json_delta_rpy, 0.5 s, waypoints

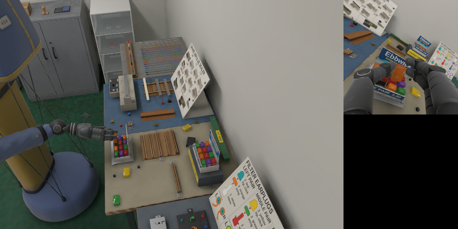R 615 -230 137, 94 19 -29, 31 -82 48, 23, tips 0 -24 177, 15 20 177, -15 24 178. Base. Camera 1050 -1227 1188, -10 74 -67, 99 10 -3

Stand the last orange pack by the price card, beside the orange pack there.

{"arm": {"position": {"x": -12.1, "y": 23.9, "z": -30.2}, "rotation": {"roll": -0.2, "pitch": -0.3, "yaw": -0.1}, "grip": 0.05, "thumb": {"thumb_x": 0.0, "thumb_y": 4.2, "thumb_z": -1.2}, "index": {"index_x": 0.0, "index_y": 0.2, "index_z": 0.0}, "middle": {"middle_x": 0.0, "middle_y": -5.0, "middle_z": -2.0}}}
